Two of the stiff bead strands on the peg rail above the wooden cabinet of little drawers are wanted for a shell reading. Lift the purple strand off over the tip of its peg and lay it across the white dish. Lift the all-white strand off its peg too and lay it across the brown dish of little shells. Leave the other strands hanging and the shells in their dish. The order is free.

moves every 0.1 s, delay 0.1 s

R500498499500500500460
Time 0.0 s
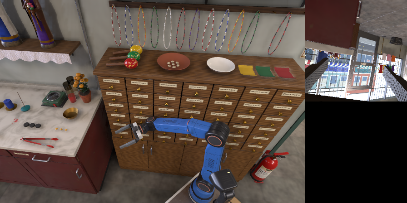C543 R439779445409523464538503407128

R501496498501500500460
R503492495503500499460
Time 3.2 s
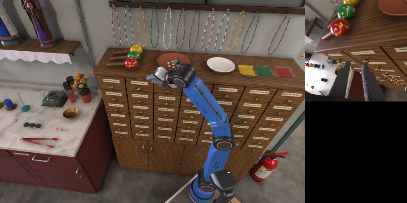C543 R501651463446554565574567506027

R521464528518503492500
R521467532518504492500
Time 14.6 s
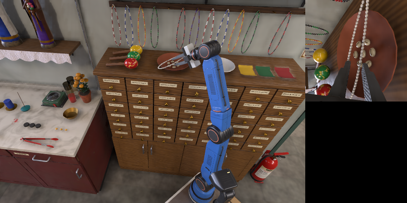C543 R540648505447559561543581459027

R516480493513496493500
R518479499515496491500
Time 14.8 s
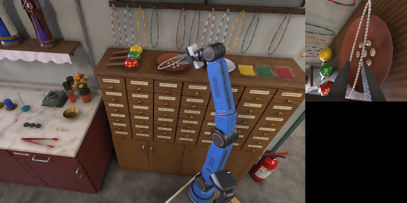C543 R543644502446554564544583466027

R519479504516496490500
R520480508516496489500
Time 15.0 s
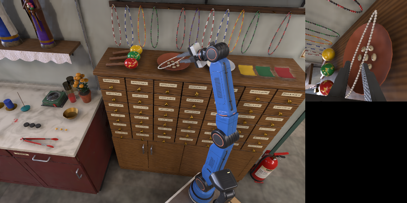C543 R547640502447551568551583477027

R520483512515496488500
R520485514515496488500
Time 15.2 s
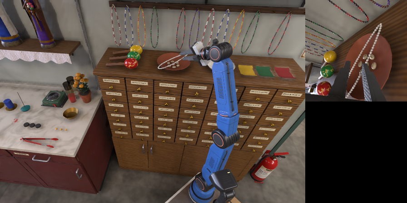C543 R551637504449547572558581489027

R519486515515496489500
R520487516515497489500
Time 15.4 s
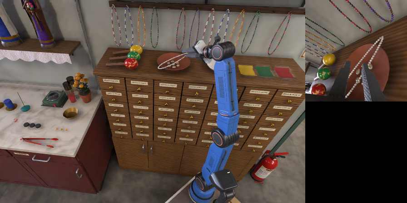C543 R556634507451543575565576499027

R520488517515497488500
R519489517515497488500
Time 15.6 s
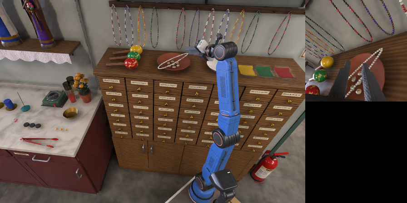C543 R560631511452539579571570509027

R519489517515498488500
R519489517515498488500
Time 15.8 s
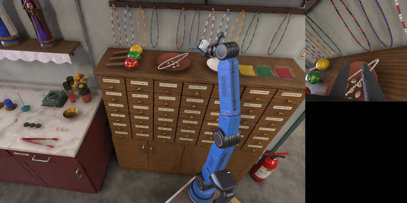C543 R564629515453534581577561519027

R519489518515497487500
R519490518515498487500
